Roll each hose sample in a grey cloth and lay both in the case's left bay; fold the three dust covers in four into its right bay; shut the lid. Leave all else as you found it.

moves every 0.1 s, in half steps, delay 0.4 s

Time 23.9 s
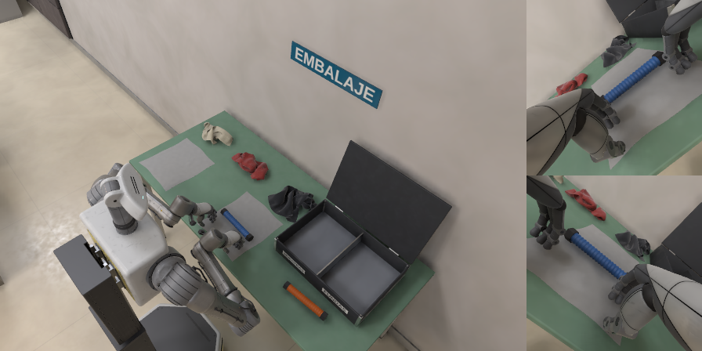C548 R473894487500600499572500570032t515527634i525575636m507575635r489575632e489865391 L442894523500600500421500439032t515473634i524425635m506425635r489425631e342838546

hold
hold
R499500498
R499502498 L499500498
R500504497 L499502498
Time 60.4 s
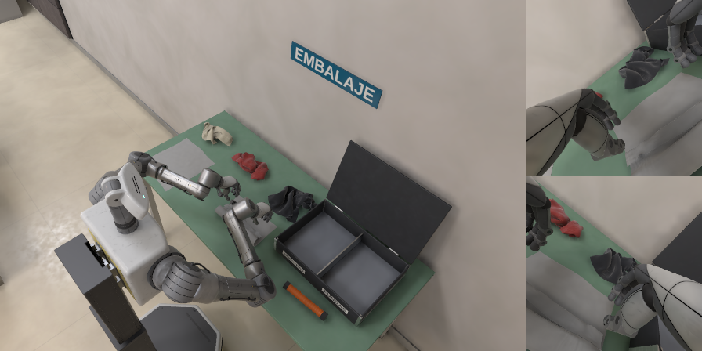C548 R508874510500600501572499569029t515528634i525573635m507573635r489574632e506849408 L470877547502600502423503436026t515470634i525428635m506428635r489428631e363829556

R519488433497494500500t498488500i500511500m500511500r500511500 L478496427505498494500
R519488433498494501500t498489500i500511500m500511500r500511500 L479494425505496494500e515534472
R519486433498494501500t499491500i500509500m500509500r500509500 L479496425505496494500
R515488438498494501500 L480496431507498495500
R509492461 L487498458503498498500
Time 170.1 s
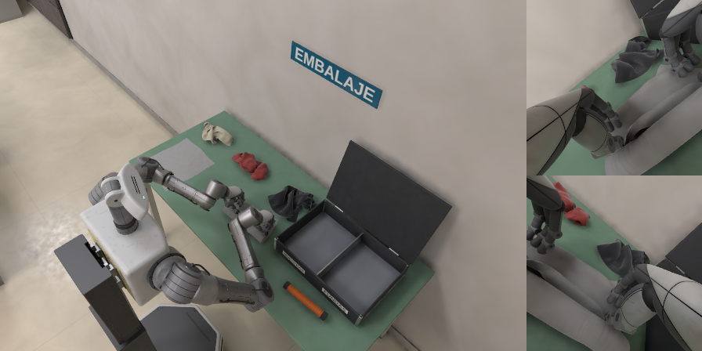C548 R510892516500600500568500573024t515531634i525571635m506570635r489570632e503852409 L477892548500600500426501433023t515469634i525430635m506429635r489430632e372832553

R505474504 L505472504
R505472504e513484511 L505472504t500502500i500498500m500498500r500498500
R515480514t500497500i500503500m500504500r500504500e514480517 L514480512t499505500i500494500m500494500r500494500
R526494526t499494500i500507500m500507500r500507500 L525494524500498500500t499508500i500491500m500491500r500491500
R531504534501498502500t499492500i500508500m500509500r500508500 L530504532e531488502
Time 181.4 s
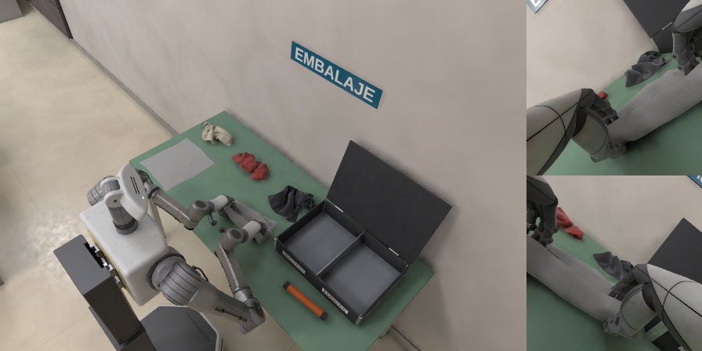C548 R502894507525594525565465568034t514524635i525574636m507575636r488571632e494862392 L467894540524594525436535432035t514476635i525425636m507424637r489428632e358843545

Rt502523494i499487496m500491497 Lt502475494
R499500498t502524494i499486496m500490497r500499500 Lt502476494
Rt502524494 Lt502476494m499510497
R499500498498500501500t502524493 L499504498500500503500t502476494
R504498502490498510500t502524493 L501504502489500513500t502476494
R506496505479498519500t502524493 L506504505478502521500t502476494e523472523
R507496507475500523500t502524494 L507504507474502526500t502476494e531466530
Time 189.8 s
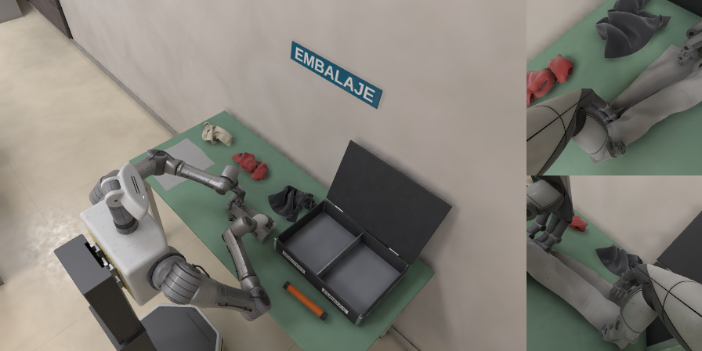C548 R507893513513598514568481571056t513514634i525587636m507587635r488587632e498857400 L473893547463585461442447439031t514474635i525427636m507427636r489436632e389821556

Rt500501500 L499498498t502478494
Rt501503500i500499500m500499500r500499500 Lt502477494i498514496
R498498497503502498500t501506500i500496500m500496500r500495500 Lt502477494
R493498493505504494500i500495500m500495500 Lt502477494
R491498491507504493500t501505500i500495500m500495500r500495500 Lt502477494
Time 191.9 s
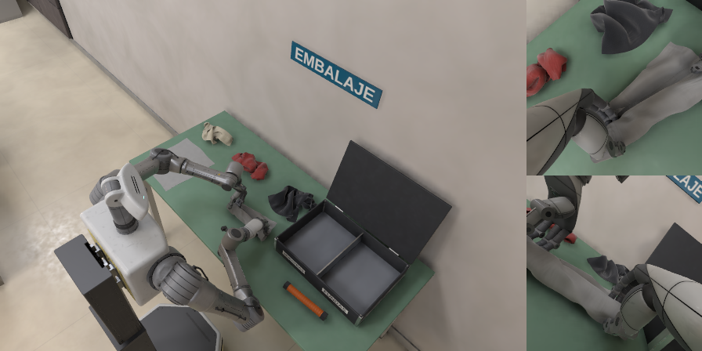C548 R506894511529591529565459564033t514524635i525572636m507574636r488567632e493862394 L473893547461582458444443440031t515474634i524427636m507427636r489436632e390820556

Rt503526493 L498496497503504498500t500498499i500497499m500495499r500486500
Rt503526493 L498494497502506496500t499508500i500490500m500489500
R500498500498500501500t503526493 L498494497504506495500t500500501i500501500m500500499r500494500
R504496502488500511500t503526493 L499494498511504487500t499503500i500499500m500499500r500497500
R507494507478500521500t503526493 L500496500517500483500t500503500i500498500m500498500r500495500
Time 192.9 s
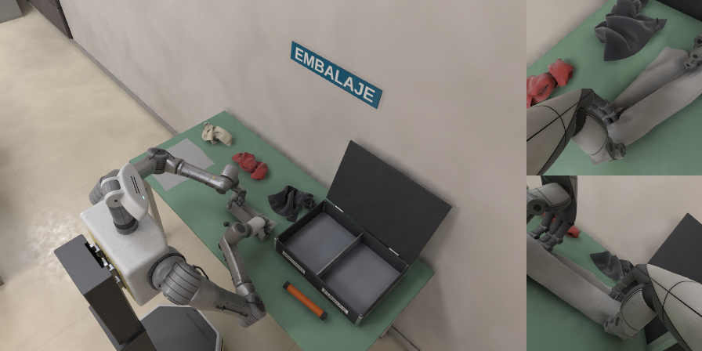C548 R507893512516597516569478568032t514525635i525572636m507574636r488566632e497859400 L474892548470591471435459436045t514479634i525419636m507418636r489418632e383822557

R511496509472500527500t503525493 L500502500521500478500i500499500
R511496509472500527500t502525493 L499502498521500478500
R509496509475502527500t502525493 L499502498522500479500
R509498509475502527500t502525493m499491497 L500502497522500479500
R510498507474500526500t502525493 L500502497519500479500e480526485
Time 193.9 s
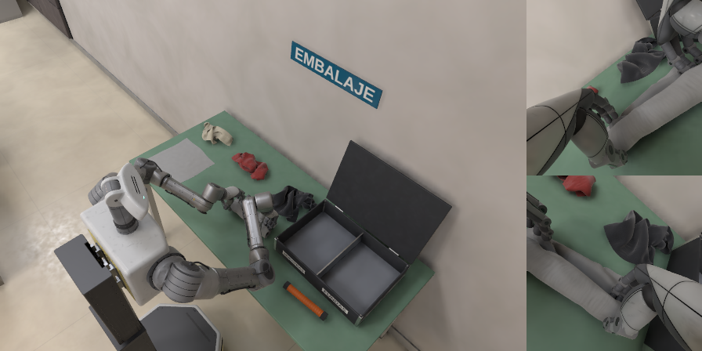C548 R510893516465587466562549561032t514525634i524572636m507574636r488566632e503842429 L476893550510599510429514431059t512487634i525411636m507412635r489411631e367835551

Rt502525493
Rt502525493
Rt502525493
Rt502525493 L499498496503500498500t501497500i500503500m500504500r500503500
Rt502525493 L497498492507498495500t501495500i500505500m500505500r500505500
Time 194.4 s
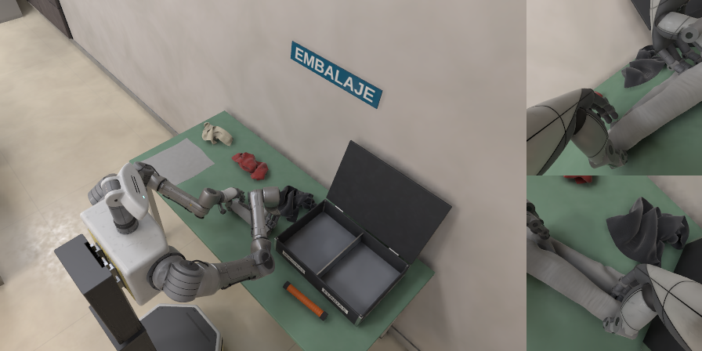C548 R510893516459582460558558557032t514525634i524572636m507574636r488566632e503839434 L476893550516597515430522432059t512487634i525411636m507412635r489411631e365838549

Rt502525493 L494498492507496493500i500505500m500505500
Rt502525493 L493498490509496491500t501496500i500505500m500505500r500505500
Rt502525493 L494500492509498491500t501494500i500507500m500507500r500507500
Rt502525493 L497500495509498491500t501491500i500509500m500510500r500509500e497508492
Rt502525493 L498500497510500490500t502489500i500511500m500511500r500511500
Rt502525493 L498500497510500490500t502490500i500506500m500505500r500505500
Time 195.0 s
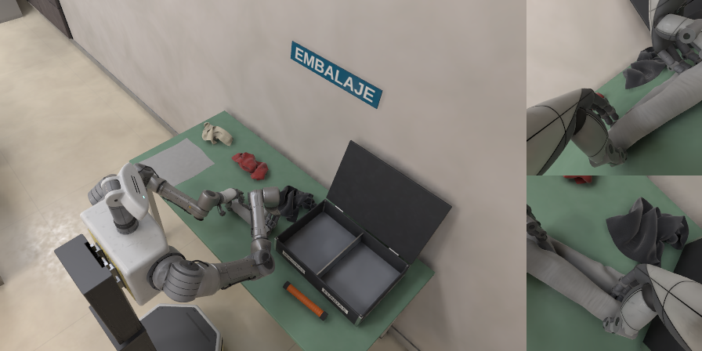C548 R511893516459582460559557557032t514525634i524572636m507574636r488566632e503839434 L475893549520596520433528432050t513483634i525416636m507416635r489415631e364841547

Rt502525493 L498500497507500493500t501496500i500505500m500505500r500505500
Rt502525493 Lt501493499i500505499m499504499r500505500
Rt502525493 L500498497t501485496i499511497m499507497r500507500
Rt502525493 Lt502476494i498515496m499510497r500506500
Rt502525493 Lt503474493i498515496
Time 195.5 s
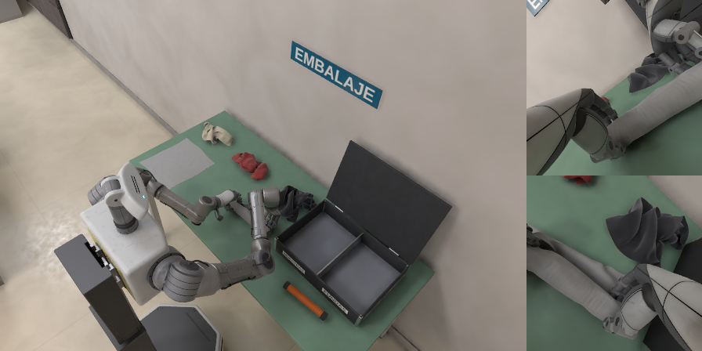C548 R511893516459582460559557557032t514525634i524572636m506574636r488566632e503839434 L475893549527592528436539434033t514475635i525426636m507426636r489427631e362843545

Rt502525493 Lt503474493m500509497
Rt502525493 Lt502481495i499511497m500507497
Rt502525493 Lt501487497i499508498m500506498
Rt502525493 Lt501487497
R498498497502498499500t502522494i499488496m500493497r500501500 Lt501486497
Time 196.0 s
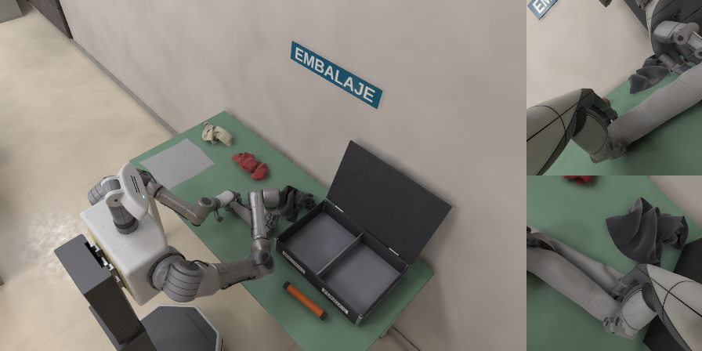C548 R511893516459582460559557557032t514525634i524572636m506574636r488566632e503839434 L475893549528592529436540434032t514476635i525427636m506427636r489435631e362843545

R498494497t500510498i500497499m500500499r500509500 Lt501486497
R498492497503496498500t499496499i500508499m500508499r500511500 Lt501486497
R498492497505496497500t499491500i500512500m500510500r500517500 Lt501486497
R499494496508496494500t500498500i500502499m500500499r500505500 L502498499495500506500t501485497i500509498
R502494499515498487500t500498500i500502500m500499500r500504500 L505494504484500516500t501486497i500508498
R502496499521500481500t500498500i500502500m500501500r500503500 L507492507477500523500t501486497
R500498497522500479500t499492500i500508500m500508500r500508500 L509492506472500527500t501484497i499509498e539458531
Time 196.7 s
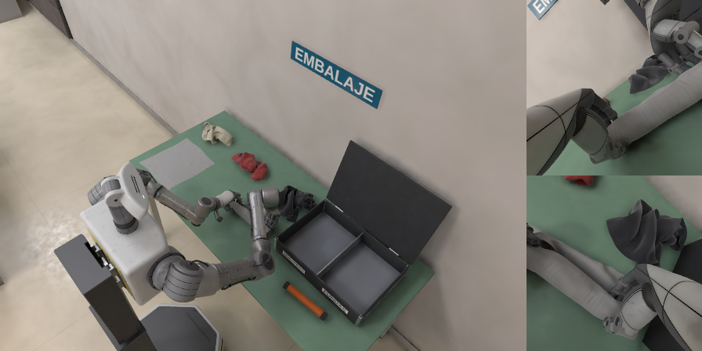C548 R510892516461583461559555559035t515526634i525576635m506578635r488575632e504839432 L475893549528592529436540434032t514476634i525427636m506428636r489435631e362843545

R499502498522500479500t498490500i500508500m500509500r500508500 L510494507472500527500t502482496i498511497m500505498e542454532
R500502500522500479500t499493500 L510494507474500528500t502480496i498512497
R500500497522500479500t500497500e501518467 L509492509474500528500t502479495i498514496m500506498
R499500498521500481500 L509494509472500527500t502477494i498515496
R499502498521502481500t500502500 L509496509472500527500t502476494i498516496m500506498r500501500
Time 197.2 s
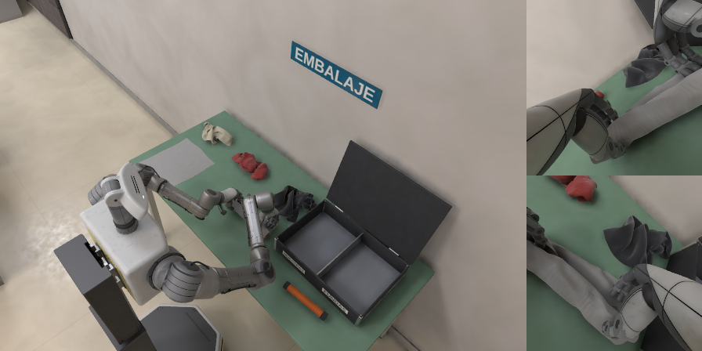C548 R511891517475594475565535568052t513517634i525585635m506585635r488585632e504845423 L476893550511599511432516429030t514475634i526427636m506430636r489435631e369835551

R500506497522502479500 L509496509472500527500t502477494
R500510497522500479500t501504500 L510496507472500527500t502479494i498516496
R500514497522500479500t501506501 L510498507472502527500t502482495i498516496r500501500
R502510499524500478500 L510498507472502527500t501485496i499515496m500501500r500501500
R500506497523500477500t501504500 L507500507472500527500t501487497
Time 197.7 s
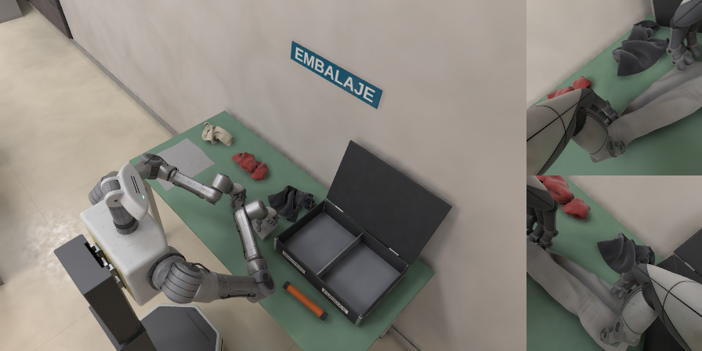C548 R512891518494600494569508571063t512509634i525588635m506589635r488589632e503850414 L478892551486598485432479429027t515473634i525425636m506435634r489435631e381826555

R499502496517500483500 L505498504479500522500t501488498i499514497m500500501
R498502497509500491500 Lt501489497
Lt501489498
L497498500t501490498i499513498
Lt501491499m500499500
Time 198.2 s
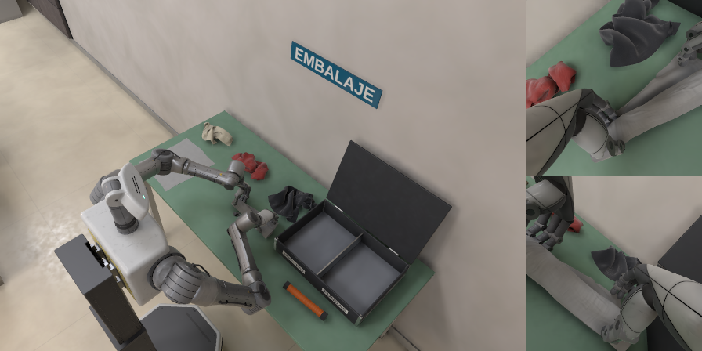C548 R513893519513598514568481571058t513514634i525588635m506589635r488589632e498857405 L479892553462584461442446439027t515472634i526423637m506435634r489437631e396820554

Rt500500501 Li499512498r500501500
Rt500502500i500498500m500498500r500498500 Lt501493499i499511498
R498498494505502497500t501505500i500495500m500495500r500495500
R494498492508504494500e496506491 Lt501494499r500501500
R493500490509504491500t501504500i500495500m500495500r500495500 Li499510498
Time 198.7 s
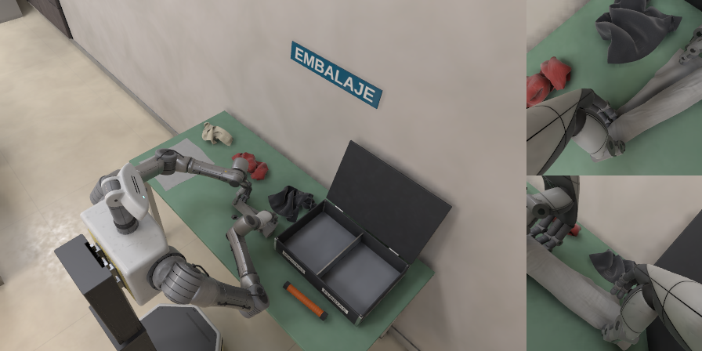C548 R513893519516597516568478570057t513515634i525588635m506589635r488589632e498857405 L479892553460582459443443441028t515473635i526424637m506434635r489437631e396820554

R493498490509502491500t501505500i500494500m500494500r500494500 Lt501494499
R493500493509502491500t501507500i500492500m500492500r500491500 Li499509498
R497500495509500491500t502510500i500490500m500490500r500489499 Lt501494499
R498500497510500490500t502510500i500489500m500489500r500489499
R498500497510500490500t502509500i500495500m500495500r500494500
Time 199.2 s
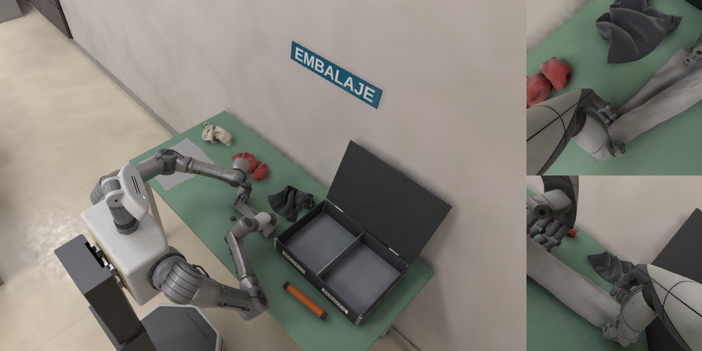C548 R512893518521596521568471567047t513519634i525583635m506583635r488583632e496859402 L479892553460582460443443441028t514474635i526425637m506434635r489438631e396820554

R498500497505500494500t500499500i500494500m500494500r500495500 Lt501494499
Rt501506499i500495499m500497499r501494499
Rt501515497i499490498m500494498r501492499
Rt503525494i499487496m500493497
Rt503527493i498486495m500492497r500495498
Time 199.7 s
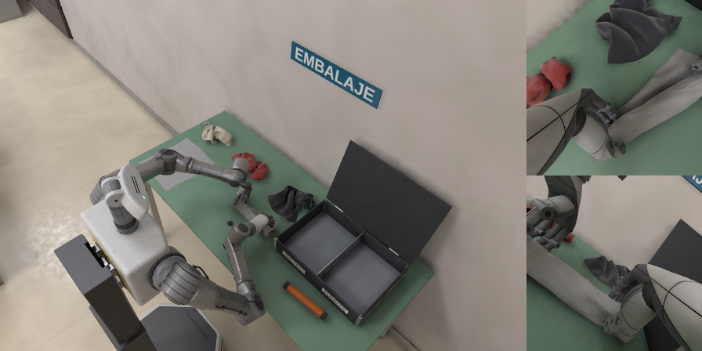C548 R512893517529592528566460564032t514525635i525573636m506574636r488573632e494861399 L479892553460582460443443441029t514475635i526425637m506434635r489438631e396820554

Rt503527493r500494498
Rt503527493
Rt503526493r500495498
Rt502524494i499487497m500493498
Rt503526493i499486496 Lt501494499i499507499m501499501r500499500
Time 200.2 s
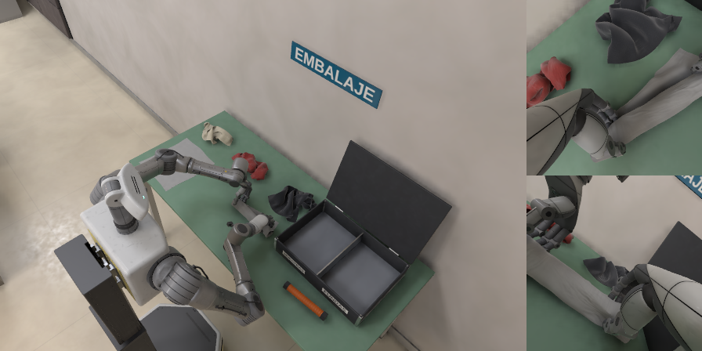C548 R512893517529591528565459564032t514524635i525571636m507572636r488571632e494861399 L479892553460582460443443441029t514475635i526426637m506434635r489438631e396820554

Rt502519496i499490497m500494498r501497499 L498496497500502497500t500498499i499502499m501494501r500492501
Rt502518496i499490497 L497494495500504497500t499504499i499494499m500486501r500482501
Rt502520495i499489497 L497492495500504497500t499508499i500490498m500483500r500479500
R500498500497500502500t502517497i499491498m499495499r500497499 L498492497504504495500t501495500i500503499m500499500r500496499
R503496505488500514500t501514497i499493498m499496499 L499494498514502488500t501497500i500503500m500502500r500500499
R506494508477500523500t501514497r500498499 L500496500519500482500t500499500i500501500m500501500r500500499e471504508
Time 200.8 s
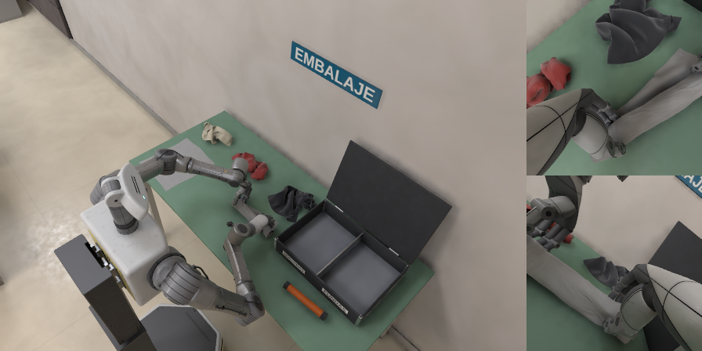C548 R512893517529591529565459564032t514524635i525571636m507572636r488571632e494861399 L479892553461583460442444441031t514475635i525425637m507431636r489434632e395820554

R509494509472500527500t502516497i499492498m500495498 L498498501519500479500t499507500i500493500m500493500r500493500
R509494509474500528500t502519496i499491498e529466548 L500500500521500478500t498510500i500489500m500490500r500490500
R509494509474500528500t502520495i499490497m500494498 L500500500521500478500t499509500i500490500m500491500r500491500
R510492507472500527500t502521495 L500502497519500479500i500494500r500494500
R509494509472500527500t502523495i499488497m500493498 L499502498519500479500
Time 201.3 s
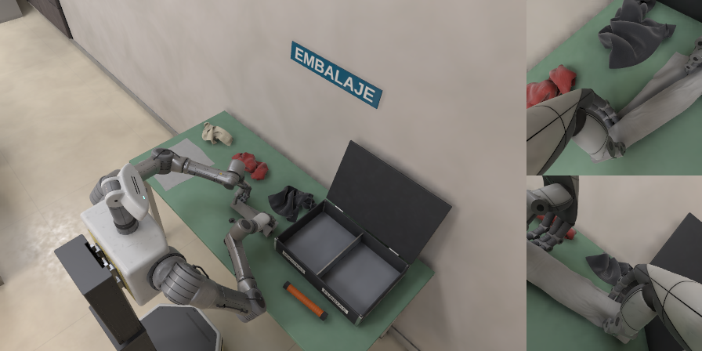C548 R513893518518597517569475568032t514523635i525570636m506572636r489571631e497857405 L480891553469590470435457437038t514476634i525422636m507422636r489422631e388821556

R510494510472500527500t502523495 L499502498521500478500
R510494510475500527500t502524494i498488496 L499502498521500478500
R509494509475500527500t503524494i498487496 L500502497521500478500
R510496507472500527500t503526493i498486495m499492497r500497499 L499502498521500478500
R510498507472500527500t503527493 L500504497521500478500e477528485
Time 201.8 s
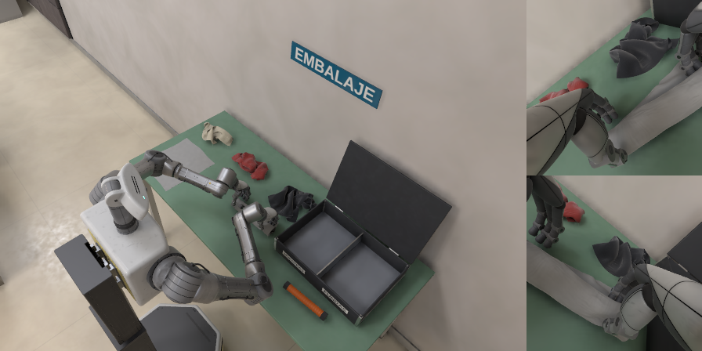C548 R514893520491599491571512569031t514524635i525570636m507572636r489572631e503848419 L481892555489599489429484431058t513486634i525411636m507412636r489411631e379827555

R510498507474500526500t503527493 L499504498521500478500
R509498506479500522500t503527493m500492497 L500504497519500482500
R504498502488500514500t503527493 L500504497510500490500
Rt503527493 L500502497
Rt503527493
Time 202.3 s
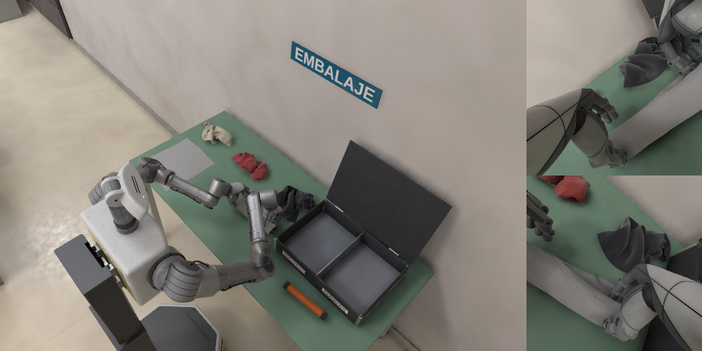C548 R516892522466588467563547562031t514524635i525570636m506572636r489571631e503837436 L482893556510599509429513431059t512486634i525411636m507412636r489411631e371834551

Rt503527493
Rt503527493 L499502496502498499500t501496500i500502500m500503500r500502500
Rt503527493 L499502491504498495500t501494500i500505500m500506500r500505500
Rt503527493 L498502484507496493500t501494500
Rt503527493 L499502481509496491500t501495500i500505500m500506500r500505500
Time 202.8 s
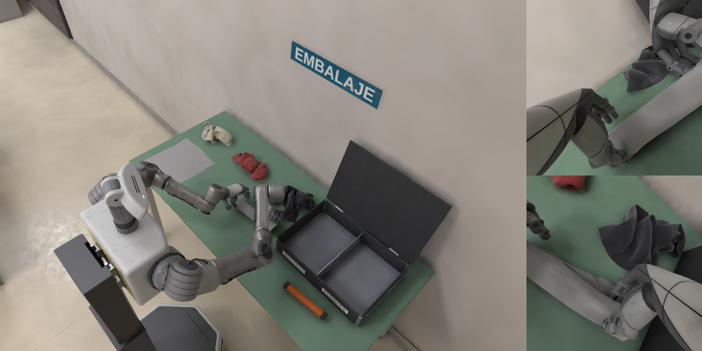C548 R516892522459582460558558557031t514524635i525571636m507572636r489571631e502833441 L482893556516598515430522432059t512487634i525411636m507412636r489411631e370837550

Rt503527493 L498502484509496491500t501494500i500506500m500506500r500506500
Rt503527493 L497500490510498490500t501492500i500509500m500508500r500508500
Rt503527493 L498500494510498490500t502490500i500511500m500510500r500510500
Rt503527493 L498502497510500490500t502489500i500511500m500506500r500511500
Rt503527493 L498500497509500491500t502489500i500507500m500507499r500505500
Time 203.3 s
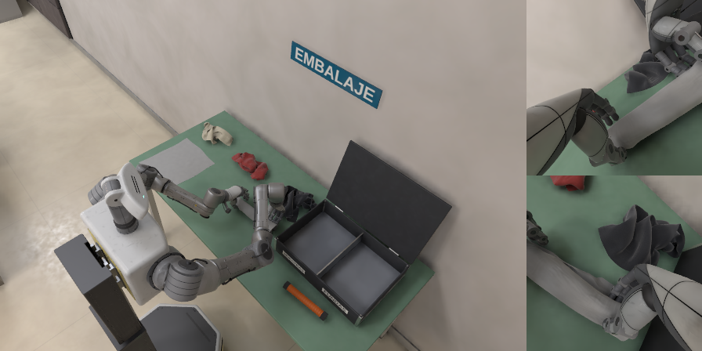C548 R517892522459582460559557557031t514524635i525571636m507572636r489571631e502833441 L482894553521596521433529432047t513481634i525417636m507419636r489417631e369841546

Rt503527493 Lt500497499i499504499m500504498r500505500
Rt503527493 L500500497502500499500t501487497i499511497m500508498r500506500
Rt503527493 Lt502479494i498516496m500511497r500507500
Rt503527493 Lt503473493i498518495m500512497
Rt503527493 Lt503473493
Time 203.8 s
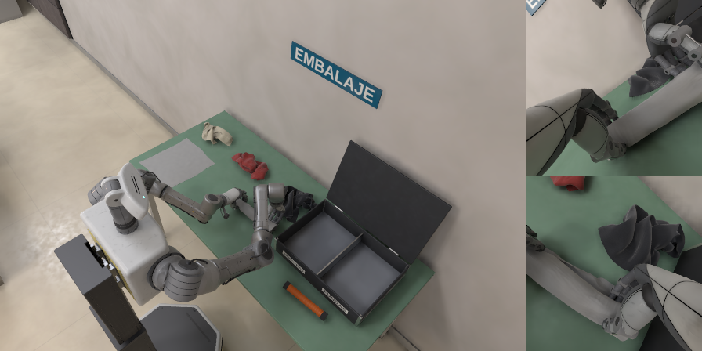C548 R516892522459582460559557557031t514524635i525571636m507572636r489571631e502833441 L482894552528592529437540434034t514476635i526425637m507425637r489429631e367845544

Rt503527493 Lt503474493m499511496
Rt503527493 Lt503474493
Rt503527493 Lt503474493
Rt503527493 Lt503474493
R499496496502498499500t502524494i499488497m500494498r500499500 Lt503474493
R500496490503498498500t501512497i499498499m500501499r500505500 Lt503474493
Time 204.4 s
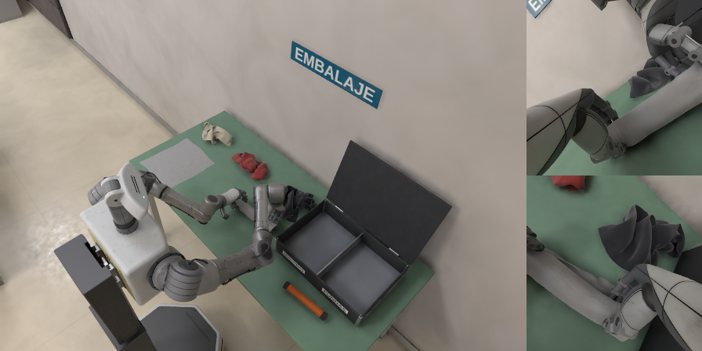C548 R517892522459582460558557557031t514524635i525571636m507572635r489571631e502833441 L482894552528591529437541434033t514476635i525426636m506427637r489436631e367845543

R502496486503496498500t499498499i500510500m500510500r500512500 Lt503474493
R506496484503496498500t499492500i500513500m500512500r500513500 Lt503474493
R506496488507498493500t500499500i500501499m499500500r500500501 L500500503495500506500t503474493e511486512
R504494495515498487500t500499500i500500499m500499499r500498500 L503498505484502519500t503474493
R502496499519500482500t500498500i500501500m500501500r500501500e511520463 L507498507474502526500t503474493
R500500500521500481500t499493500i500508500m500507500r500508500 L509496509472500527500t502476494i499516496m500510497
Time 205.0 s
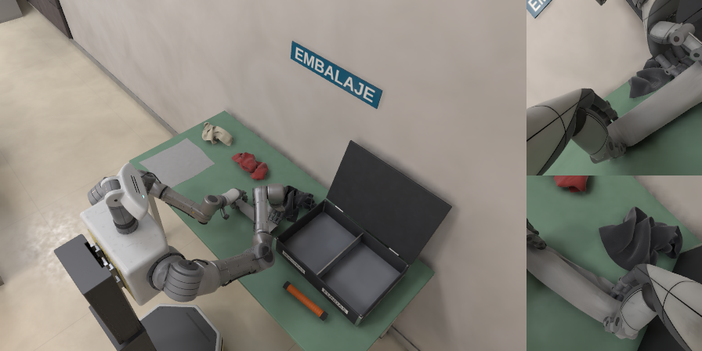C548 R517892521462584461558555560040t514524634i525579636m507580636r489581631e504835437 L482893552528591529437541434033t514476635i525426636m506427636r489436631e367845543

R499500498522500479500t498491500i500510500m500509500r500510500 L509494509474500528500t502476494
R499500498522500479500 L509494509474500528500t502476494
R500502497522500479500i500503500 L510494507472500527500t502476494
R500502497521500481500 L510496507472500527500t503474493i497516495m499511496e553456516
R499502498521500481500t500499500 L510496507472500527500t503474493
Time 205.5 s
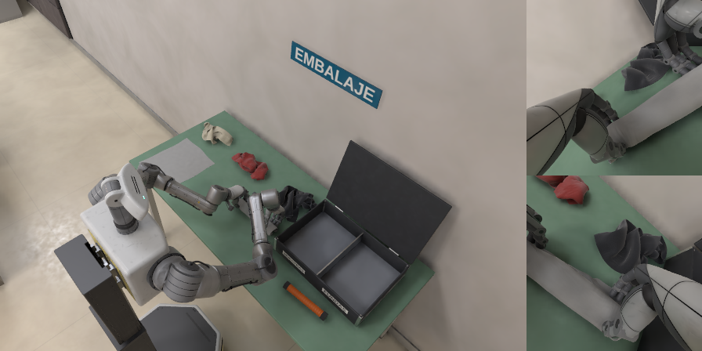C548 R519892521477595476566533568052t513517634i525585635m506585635r489586632e506841427 L483893554508599509431512429033t514476635i526427636m507427636r489436631e375836550

R500502500522500479500 L509494509472500527500t503474493
R500502497522500479500 L510494510472500527500t503474493
R500504497522500479500 L511496509472500527500t503474493
R500504500522500479500 L510498507474498528500t503474493
R499504498522500479500 L509500506475500527500t503474493
